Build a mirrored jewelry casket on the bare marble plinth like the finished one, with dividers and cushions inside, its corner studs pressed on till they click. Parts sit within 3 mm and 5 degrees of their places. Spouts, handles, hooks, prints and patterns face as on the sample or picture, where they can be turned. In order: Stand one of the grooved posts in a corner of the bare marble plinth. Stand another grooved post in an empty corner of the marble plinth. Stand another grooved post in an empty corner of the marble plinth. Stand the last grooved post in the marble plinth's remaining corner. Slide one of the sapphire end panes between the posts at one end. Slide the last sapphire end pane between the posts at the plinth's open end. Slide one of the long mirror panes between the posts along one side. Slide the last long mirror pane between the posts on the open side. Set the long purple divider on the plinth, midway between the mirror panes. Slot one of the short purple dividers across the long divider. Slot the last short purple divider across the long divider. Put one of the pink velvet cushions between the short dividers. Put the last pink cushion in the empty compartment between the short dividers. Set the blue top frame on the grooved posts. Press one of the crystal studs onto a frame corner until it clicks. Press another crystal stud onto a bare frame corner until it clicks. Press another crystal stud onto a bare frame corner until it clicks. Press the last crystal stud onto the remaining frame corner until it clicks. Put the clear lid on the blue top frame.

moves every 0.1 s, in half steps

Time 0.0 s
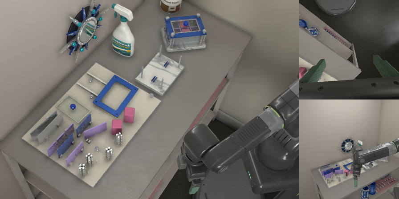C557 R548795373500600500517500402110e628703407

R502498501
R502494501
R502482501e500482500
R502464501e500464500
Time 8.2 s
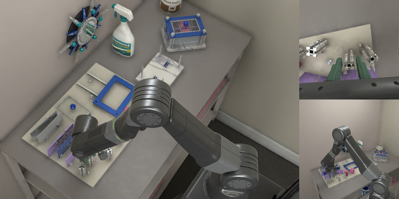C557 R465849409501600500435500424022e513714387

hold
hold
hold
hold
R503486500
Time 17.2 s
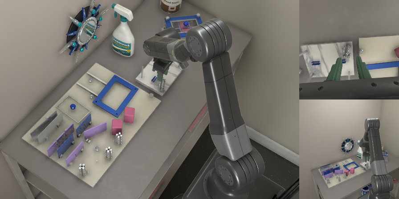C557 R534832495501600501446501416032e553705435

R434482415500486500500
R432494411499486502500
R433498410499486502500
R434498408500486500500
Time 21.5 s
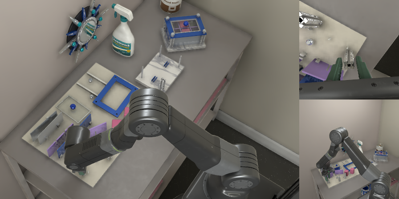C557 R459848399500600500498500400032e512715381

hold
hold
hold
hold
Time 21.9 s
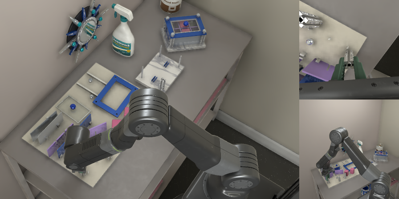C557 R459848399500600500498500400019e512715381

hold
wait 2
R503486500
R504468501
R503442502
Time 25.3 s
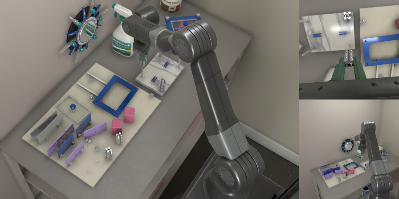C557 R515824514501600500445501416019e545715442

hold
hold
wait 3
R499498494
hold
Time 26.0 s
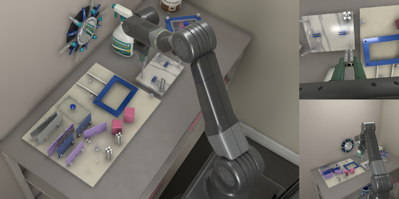C557 R515824514501600501445501416019e545715442

R499498494
hold
hold
R501500498499502502500
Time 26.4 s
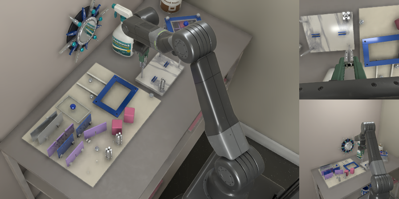C557 R515824513501600501445501416019e545715441

R501504498
R501510498
R500514497
R500510497
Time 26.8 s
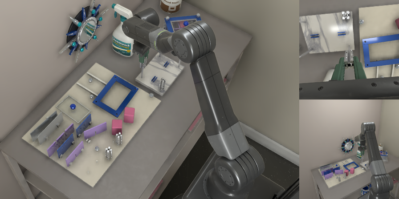C557 R515826513501600500445500417019e545716442

hold
hold
R502510497
R502526497
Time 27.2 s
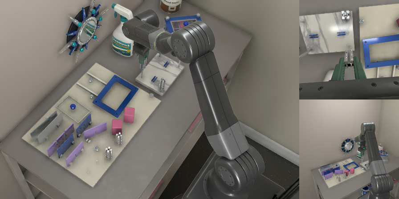C557 R515829513501600500445500417019e544716443

R501544498
R500554497
R500558497
R500554497
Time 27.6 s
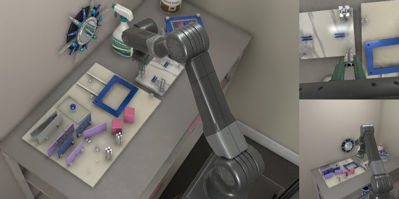C557 R515840513501600500445500417019e542722447

R501542498
R501530498
hold
R501502496
hold
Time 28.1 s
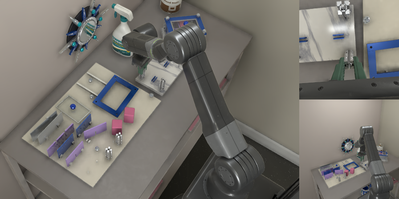C557 R515846513500600500445500417019e540725449

hold
R500502497500500500513
hold
hold
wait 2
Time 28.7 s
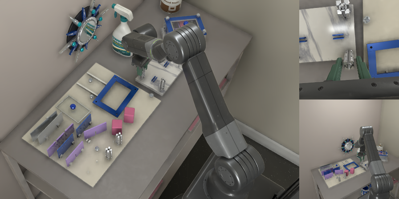C557 R515846513501600500445500417032e540726449

hold
hold
hold
R501486498
R502470497
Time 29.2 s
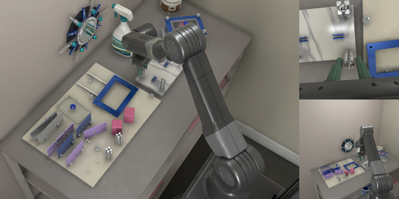C557 R515844513500600500445500417032e540725449

R501444496
R498426489
R488432459500506500500
R480452427500512500500
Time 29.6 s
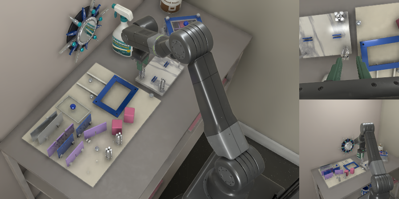C557 R513831508500600500442500418032e543717442

R474474405500514500500
R471490398500514500500
R471498396500516500500
R472500394499516502500
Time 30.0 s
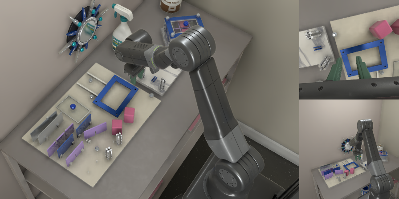C557 R507829487500600501433501425032e542708429

R472500394499516502500
R471498396500516500500
R471498396498516499500
R471498396497516500500
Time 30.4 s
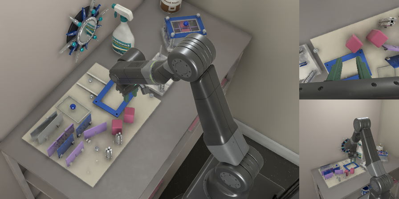C557 R501829464501600500425501434032e540702417

R472498397499516502500
R474500395500516500500
R471500396500514500500
R472504401499514502500
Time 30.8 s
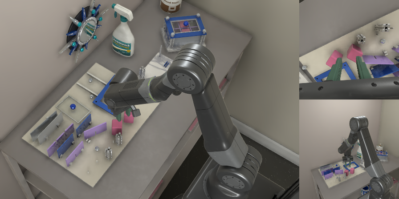C557 R495830442500600501418501443032e538699404

R477526420499512502500
R488546443499508502500
R493546472499504502500
R499532492
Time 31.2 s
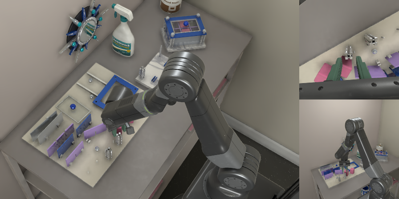C557 R492838432500600500415500447032e532701400

R503516500
hold
R503498500500500500500
hold
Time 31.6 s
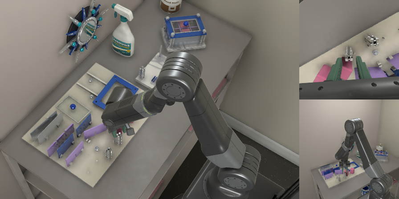C557 R492839432500600500415500447032e531702400

R500500500
R501508498500502500500
R503516500500506500500
R503528500
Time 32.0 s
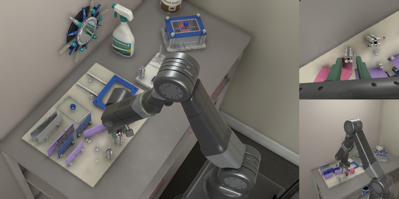C557 R492842432500600500414500449032e529704401

R503536500
R503532500
R503522500
R503510500
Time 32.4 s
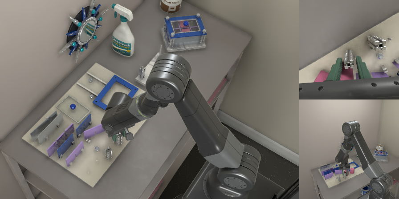C557 R492848432500600500414500449032e525708403

hold
R501500498
R501500498500500500468
hold
hold
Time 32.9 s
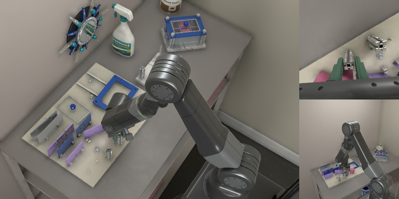C557 R492849432500600500414500449019e524708403

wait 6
R503498500
R503498502
hold
hold
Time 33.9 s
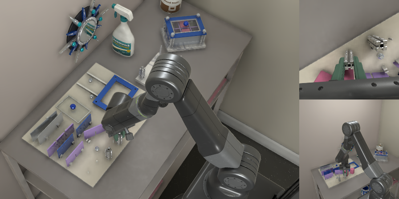C557 R492848432500600500414500450019e524708403

hold
R501486498
R503468500
R504440501
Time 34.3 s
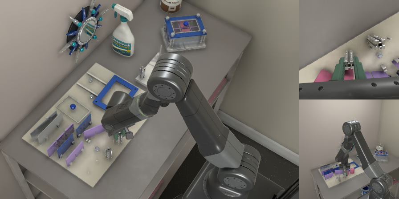C557 R492845432500600500414500449019e526706402

R506418505
R512402517500498500500
R522400531500496500500
R536412552500492500500
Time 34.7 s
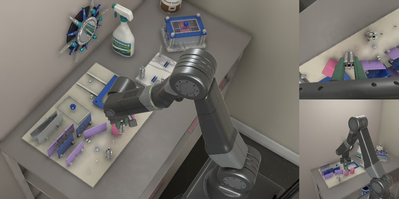C557 R495826436500600500414500448019e541696399

R548430566500490500500
R556452579500490500500
R561472588501488498500
R563488592501488498500
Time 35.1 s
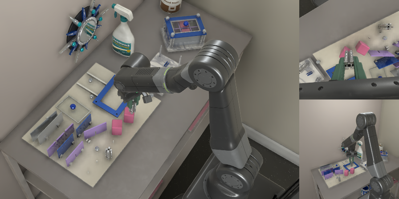C557 R506815452500600500419499442019e551692404

R563496592500488500500
R564500591500488500500
R565500594501488498500
R565500594501488498500
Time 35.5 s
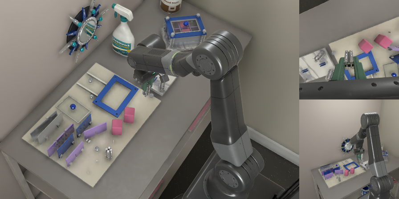C557 R519815473500600499424499435019e555694414

R563498592500486500500
R564498591502486501500
R564498591503488500500
R564498591501488498500
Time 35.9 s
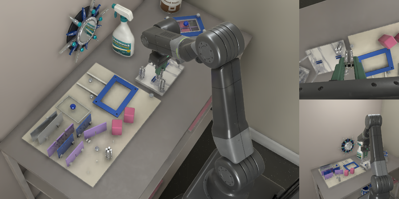C557 R533815493499600499431499427019e558698426

R563498590500488500500
R563500590500488500500
R564498591503488500500
R564498591503488500500
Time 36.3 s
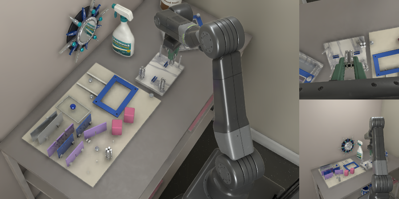C557 R546815513499600499438499421019e563704438

R561502588500488500500
R552520574500490500500
R539538554501492498500
R521540528
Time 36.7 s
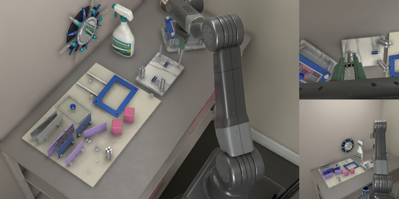C557 R557819530500600498444498417019e566714451

R507532508
R501516498502500501500
hold
hold
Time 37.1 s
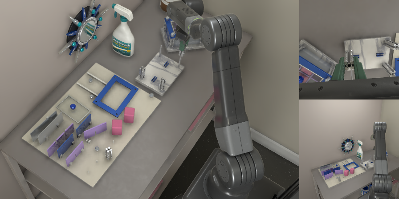C557 R558824531500600499445499417019e566716453

R500498497
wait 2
R498498496
R499496494
hold
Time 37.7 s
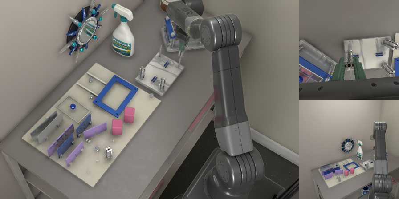C557 R558824531500600499445499417019e566716453

hold
R500500497
hold
hold
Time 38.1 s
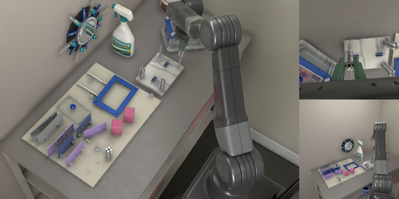C557 R557824531500600499445499417019e566716453

R501502496
R501508496
R501514496
R501512498
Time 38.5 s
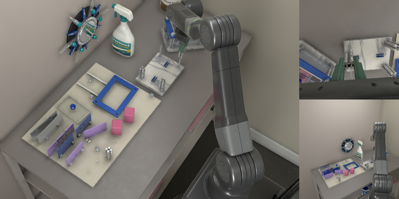C557 R558826530500600499445499417019e566716454

hold
hold
hold
R501510496
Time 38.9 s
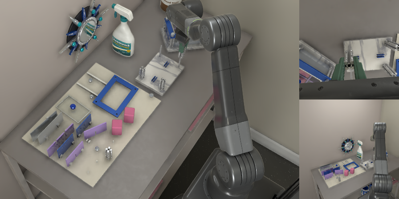C557 R558827531499600499445499417019e566717454

R500526497
R500544497
R500554497
R500558497
